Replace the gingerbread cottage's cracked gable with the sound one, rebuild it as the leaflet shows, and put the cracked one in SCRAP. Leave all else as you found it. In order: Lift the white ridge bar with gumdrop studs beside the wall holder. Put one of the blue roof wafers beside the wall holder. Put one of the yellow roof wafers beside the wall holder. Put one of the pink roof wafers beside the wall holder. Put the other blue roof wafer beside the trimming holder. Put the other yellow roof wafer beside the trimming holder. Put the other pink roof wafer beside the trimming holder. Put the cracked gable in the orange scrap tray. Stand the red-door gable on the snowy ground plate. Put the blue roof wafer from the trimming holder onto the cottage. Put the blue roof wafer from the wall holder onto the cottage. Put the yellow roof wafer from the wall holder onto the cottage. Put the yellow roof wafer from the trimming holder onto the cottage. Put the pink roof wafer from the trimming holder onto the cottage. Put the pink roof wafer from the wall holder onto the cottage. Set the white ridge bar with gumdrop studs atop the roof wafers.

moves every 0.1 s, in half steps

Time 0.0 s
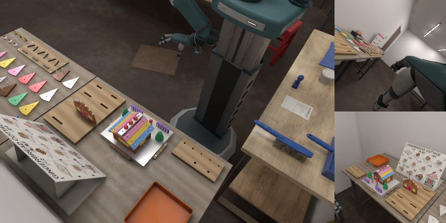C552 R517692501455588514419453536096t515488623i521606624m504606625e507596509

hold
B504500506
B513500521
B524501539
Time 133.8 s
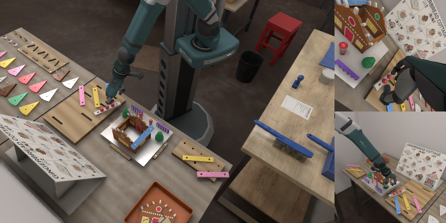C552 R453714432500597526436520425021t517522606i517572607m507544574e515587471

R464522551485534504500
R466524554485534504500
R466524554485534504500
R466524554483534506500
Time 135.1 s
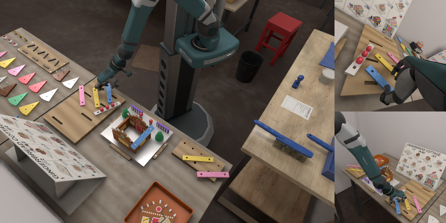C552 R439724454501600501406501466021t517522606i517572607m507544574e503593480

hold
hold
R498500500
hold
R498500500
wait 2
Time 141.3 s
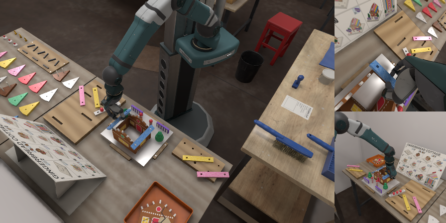C552 R463712397548580465431559542009t517530606i518563607m507545563e512600455

R502504498
R502504498
R502504498
R504504499
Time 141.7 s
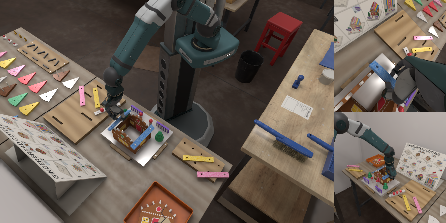C552 R464713397548580464431559542009t517530606i518563607m507545563e512600455

R502504498
hold
hold
hold
R502504498
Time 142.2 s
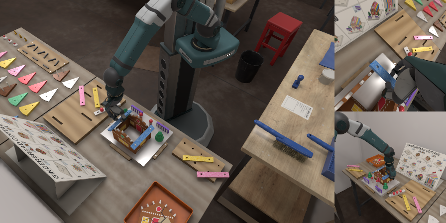C552 R464713397548580464431559542009t517530606i518563607m507545563e512600455

R505506497t500503498i501495498
Rt500501499i500498499
R502502500t500499500i500501500
Rt500496501i500503500
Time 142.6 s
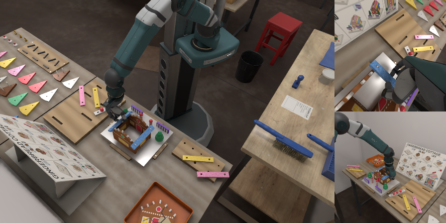C552 R465714396548580464431559542011t517529606i518564608m507545563e512600454

R500500500t499494501i499505500
Rt499493501i499507500m500499505
Rt500497499i499505500m500499506
Rt500499499m500500506
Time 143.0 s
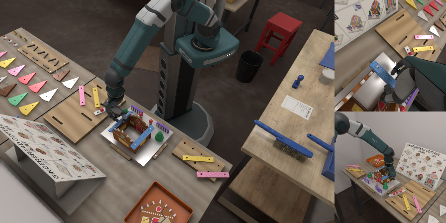C552 R465714396548580464431559542020t517522607i517571608m507544567e512601454

R498496502t500499499m500500506
R486482510t500499500m500499505
R475468521500496502500
R464478537495486507500m500500502
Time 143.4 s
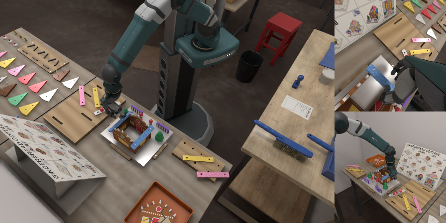C552 R461710399548581465430559540020t517522606i517571608m507543573e511599456

R456498550492476513500
R454512554491472519500
R456516554493470521500
R458518554495470521500
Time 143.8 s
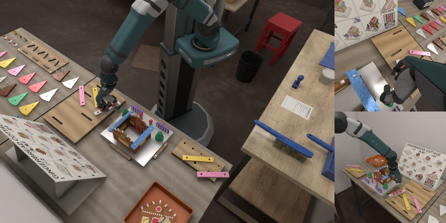C552 R453712409544584469418552523021t517522606i517571608m507544574e509597463

R456518554497470522500
R456518552499470524500
R458516552500472524500
R460516553502472525500
